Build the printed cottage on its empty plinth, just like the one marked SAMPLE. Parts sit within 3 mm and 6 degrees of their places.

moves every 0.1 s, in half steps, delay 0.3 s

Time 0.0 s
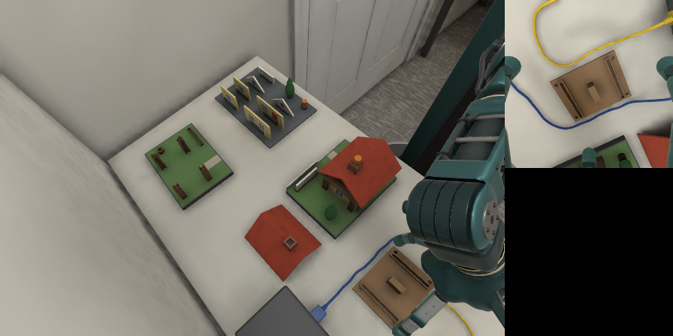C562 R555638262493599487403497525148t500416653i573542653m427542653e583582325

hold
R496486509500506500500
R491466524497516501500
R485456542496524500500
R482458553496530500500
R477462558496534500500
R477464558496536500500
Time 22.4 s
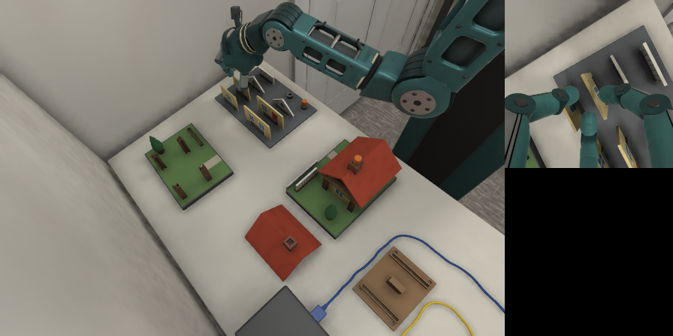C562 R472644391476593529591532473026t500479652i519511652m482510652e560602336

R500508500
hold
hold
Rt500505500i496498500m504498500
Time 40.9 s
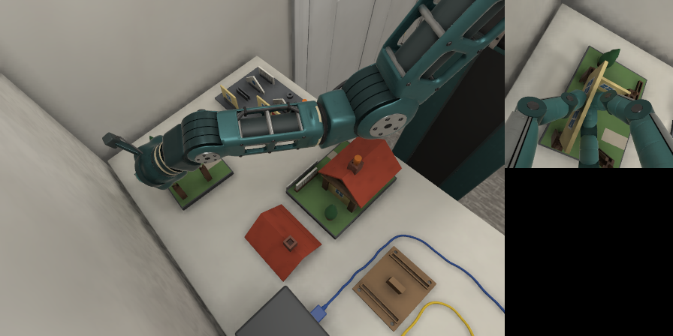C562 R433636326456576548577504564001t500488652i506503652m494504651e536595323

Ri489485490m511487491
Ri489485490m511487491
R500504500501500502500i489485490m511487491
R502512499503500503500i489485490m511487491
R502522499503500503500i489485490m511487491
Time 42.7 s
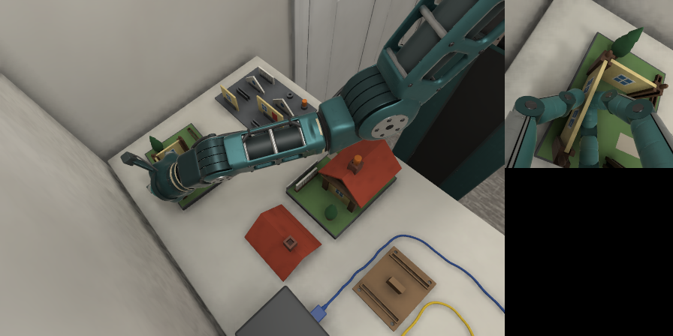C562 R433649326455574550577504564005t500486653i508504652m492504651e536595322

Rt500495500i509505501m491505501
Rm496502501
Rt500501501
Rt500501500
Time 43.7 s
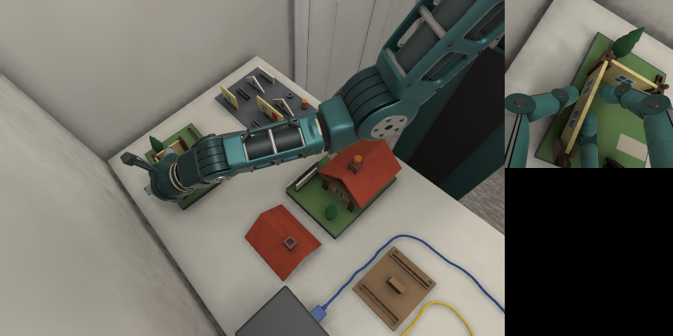C562 R433649326455574550577504564027t500479652i519511653m481511652e537596322

R545474585505498503500
R548490592507500504500
R548498592508500502500
R548502590508500502500
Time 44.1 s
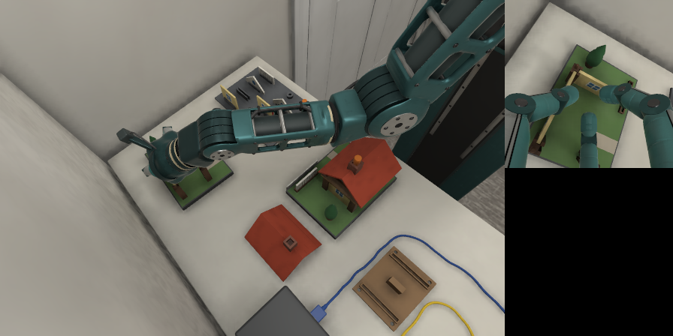C562 R438636336453572551576504565026t500479652i519511653m481511652e546599327

R548504592509500505500
R548504592509500505500
R550504592507500504500
R548506592507500504500
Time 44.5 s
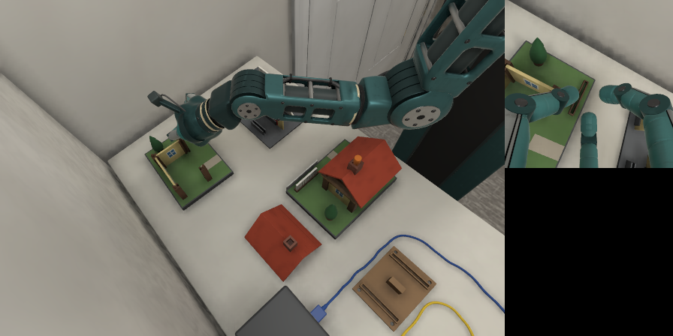C562 R449636356451568554576502565026t500479652i519511653m481511652e557602331

R545510587508500502500
R541516577508500502500
R528524551
R514526525
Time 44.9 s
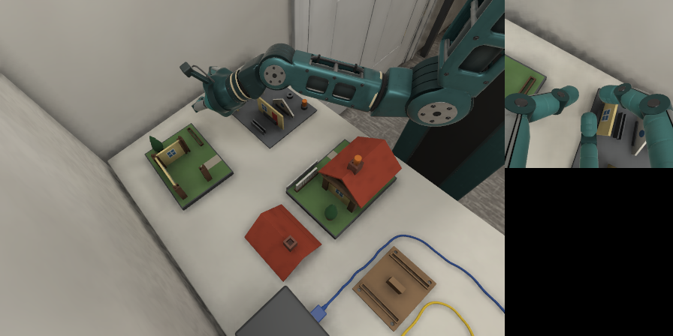C562 R459637376449564557575502566026t500479652i519511653m481511652e565603332

R504516509
hold
hold
R501500498502500501500
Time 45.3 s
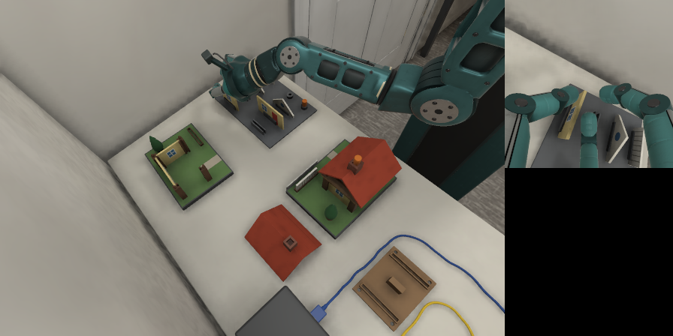C562 R465642386448562559575500566026t500479652i519511653m481511652e566603332

hold
R500500500
R500504500
R500524500
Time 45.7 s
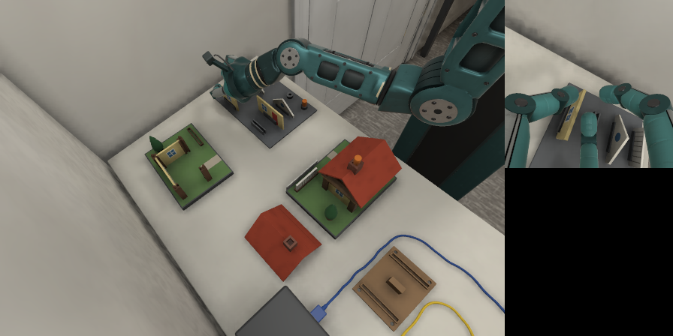C562 R465642386448561559575500566026t500479652i519511653m481511652e566603332

R500546500
R499546502
R499534502
R500518500
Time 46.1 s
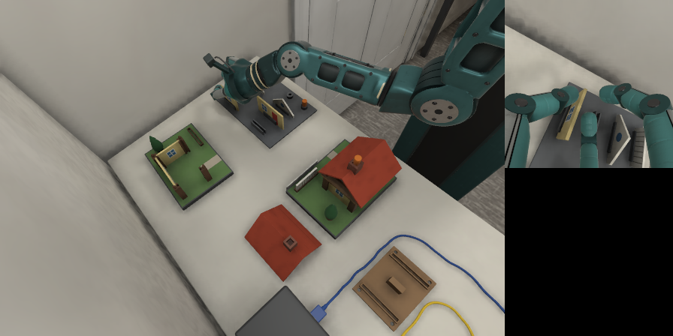C562 R465645386448561559575500566026t500479652i519511653m481511652e566603333

hold
hold
Rt500503500i497498500m502499500
Rt500505500i495497500m504498500
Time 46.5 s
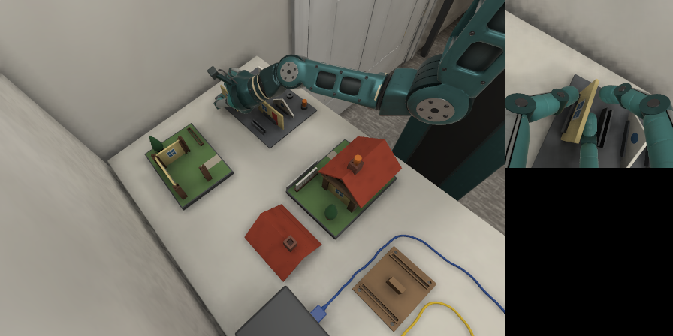C562 R464652386448561560575500566026t500479652i519511653m481511652e565603333

Rt500505500
Rt500505500i495497500m504498500
Rt500505500i495497500m504498500
Rt500505500i495497500m504498500
Rt500505500i495497499m504498500
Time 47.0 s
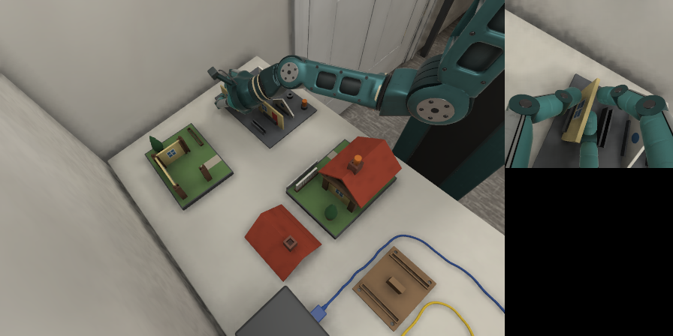C562 R464652386448561560575500566018t500483652i515509653m485509652e565603333

Rt500501500i494497499m504498500
R500498500t500500499i494497499m504498500
R500488500i494497499m505497500
R500476500i499499499m505497500
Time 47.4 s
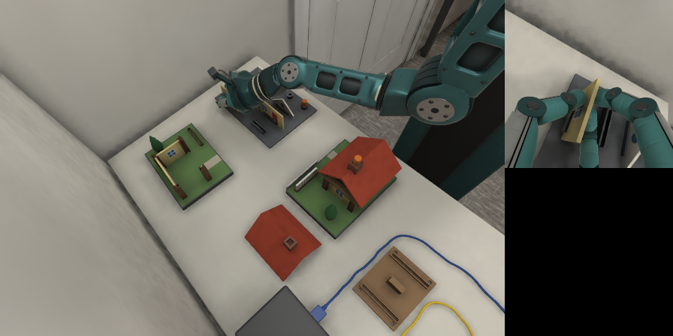C562 R464652386448561560575500566009t500488653i511506653m488507652e565603333

R500474500m505497499
R502480501t500505498i494497497m505497497
R502490501t500511495i486492492m511493492
R500496500t500516491i479488486m518490486
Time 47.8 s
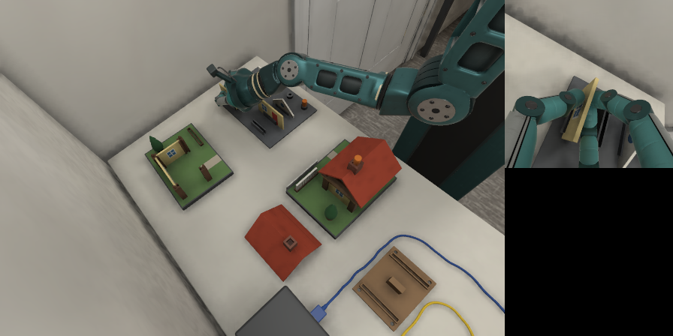C562 R464648386448561559575500566005t500486653i508504653m492505653e566603333

Rt500517491i479488485m519489485
Rm519489486
R499496498
R495480486500492500500
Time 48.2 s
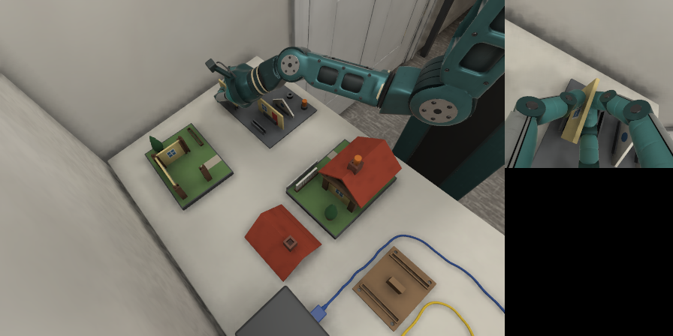C562 R465646386448561559575500566001t500488652i506503652m494504652e566603333

R493466473499480498500
R488468460499470498500
R486478451499466498500
R483484448501464498500
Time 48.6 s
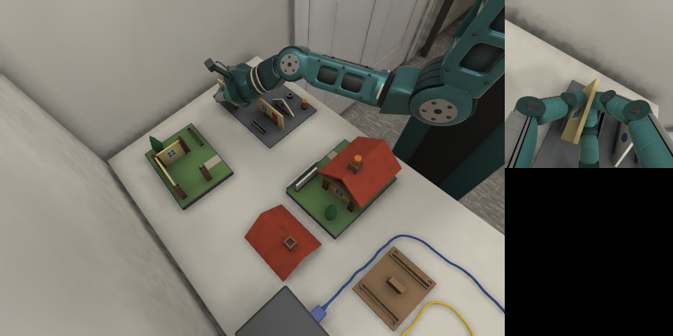C562 R464643384446562557572500569001t500488652i506503652m494503652e566603332

R483486448501462498500
R483490448499462498500
R483490448499462498500
R483488448499462498500
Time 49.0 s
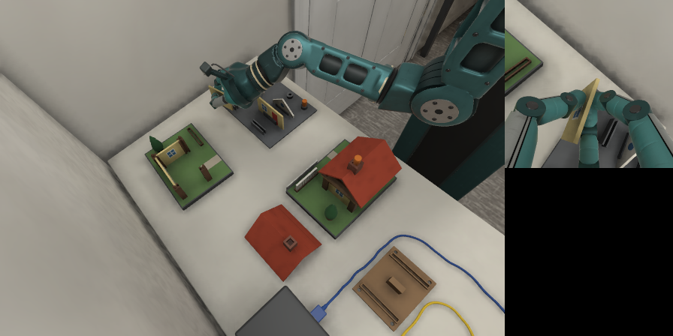C562 R460639373434563541552499585000t500488652i506503652m494503652e565603333

R483488448499462498500
R483490448499462496500
R483488448499462496500
R483488448499462498500
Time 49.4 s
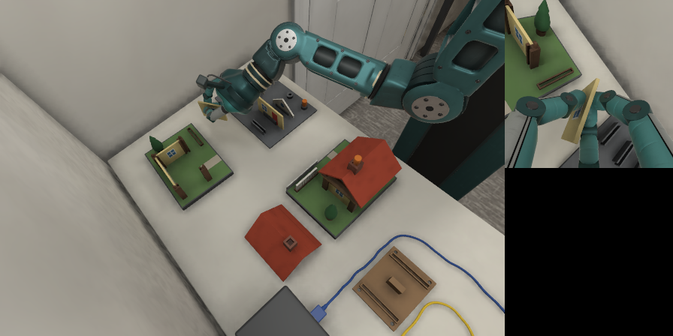C562 R457636361426564521526498597000t500488652i506503652m494503652e561602335

R481490447499462498500
R481488447499462498500
R483488448499462496500
R481488447499462496500
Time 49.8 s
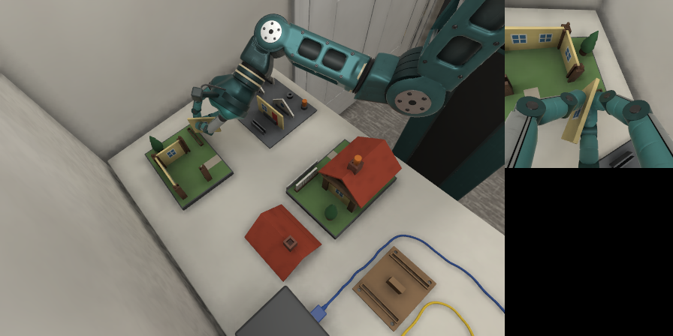C562 R453634348425566499497498600000t500488652i506503652m494503652e554601338

R481488447499462498500
R481488447499462498500
R481490449499464498500
R482498452499464498500
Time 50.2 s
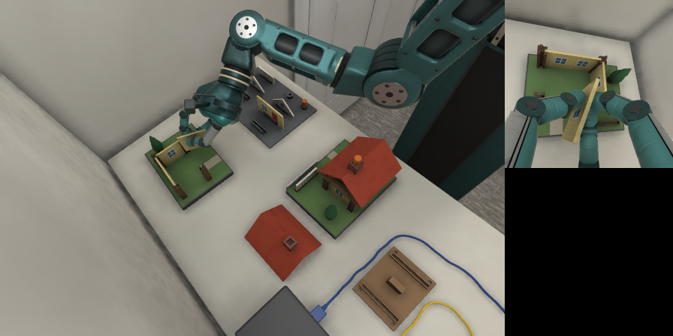C562 R449631336430567477468499595000t500488652i505503652m494503652e543598341

R483506454499468496500
R489518470501478498500
R495526486500490500500
R501520496
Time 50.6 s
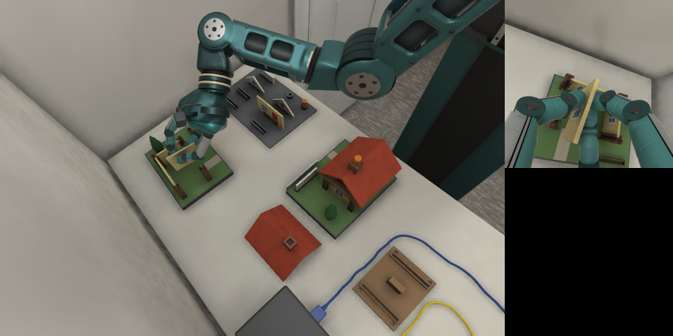C562 R445630324440568459444500583000t500488652i505503652m494503652e531593342

hold
hold
R500500500
hold
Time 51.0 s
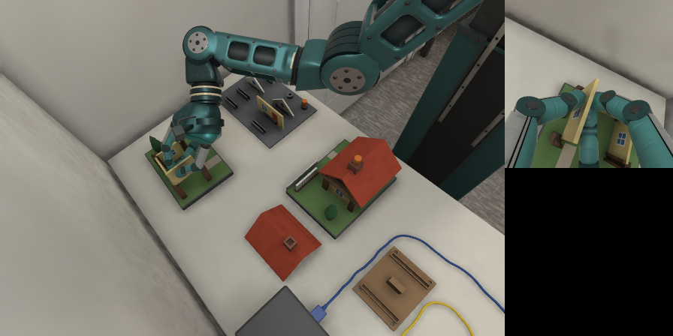C562 R444634321443568454438501578000t500488652i505503652m494503652e529591342

hold
R500502500499500498500
R500504500
R500504500
R502504501
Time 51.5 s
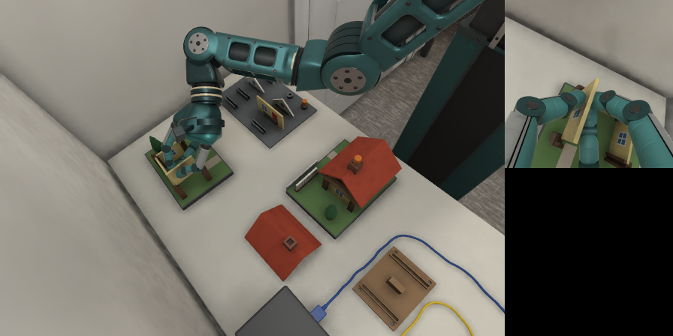C562 R444635321444569454438501579000t500488652i505503652m494503652e529591342

R500504500
R499502502
R498500499
R499502498
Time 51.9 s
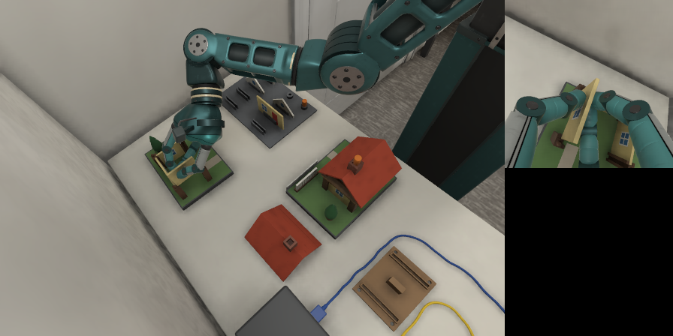C562 R444636321444569454438502579000t500488652i505503652m494503652e529591342

R499504498
R501504498
R500504500
R498504501
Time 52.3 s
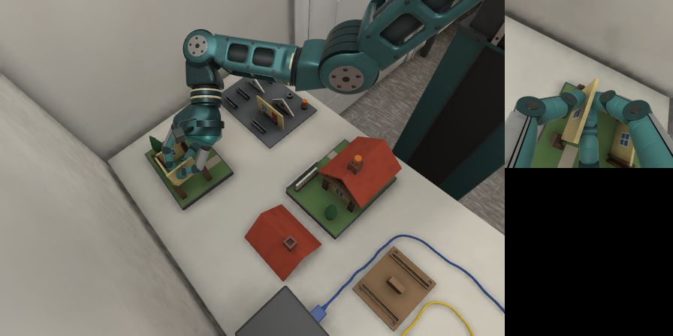C562 R444636321444569454438502579000t500488652i505503652m494503652e528591342

R499504502498500501500
R504506501497500503500
R504506501497500503500
hold
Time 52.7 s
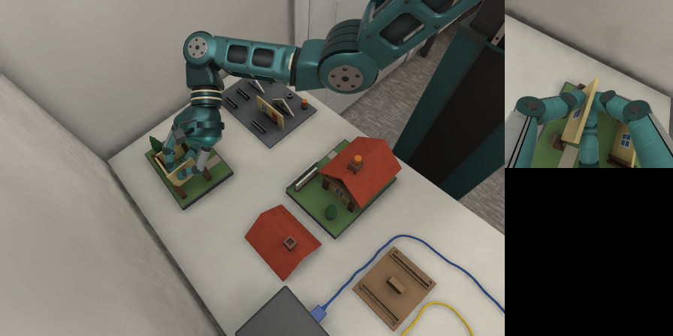C562 R444637321444568454438502578000t500488652i505503652m494503652e528591343

hold
hold
R500508500499500504500
R501518502497500505500
R503528503
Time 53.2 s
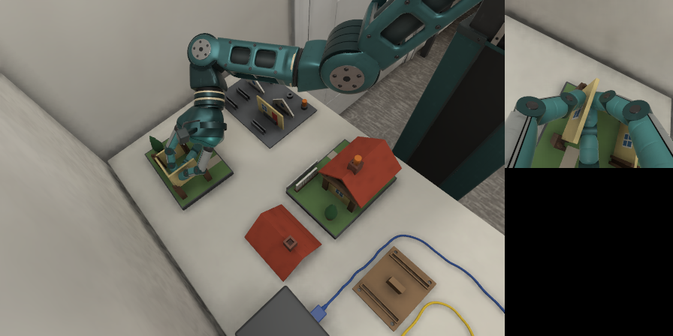C562 R444638321443567453438502578000t500488652i505503652m494503652e529591343

R502534501498500501500
R500538500
R500538500
R500530500
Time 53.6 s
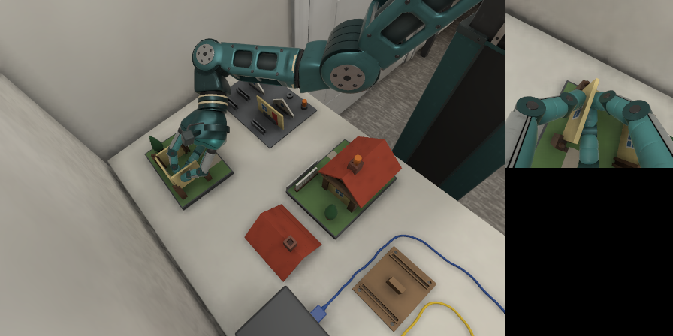C562 R445642321441564451438502578000t500488652i505503652m494503652e529591344

R500518500t500512494i485491490m514492491
R500508500t500504498i495497497m505497497
Rt500499500i501500500m499500500
Rt500499500i501501500m499501500
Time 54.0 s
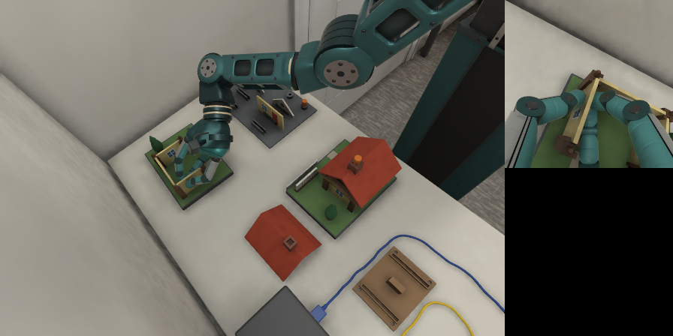C562 R445649321441564451438503578000t500488652i505503652m494503652e526589344

Rt500499500i501501500m498501500
Rt500498500i502501500
Rt500495500i506503500m494503500
Rt500490499i512507499m489506500
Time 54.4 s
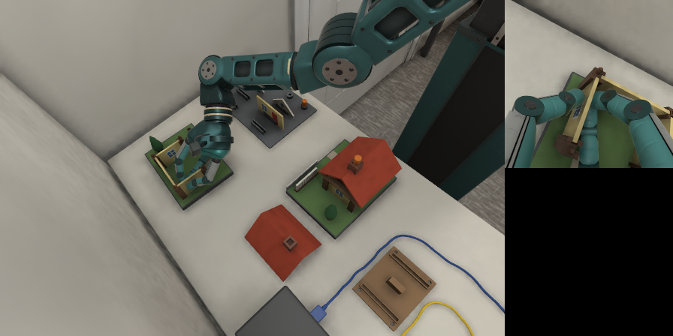C562 R445650321441564451438502578004t500485653i507504652m493504652e526589344

Rt500492500i510506500
Rt500497500m494504500
Rt500502501
Rt500503500
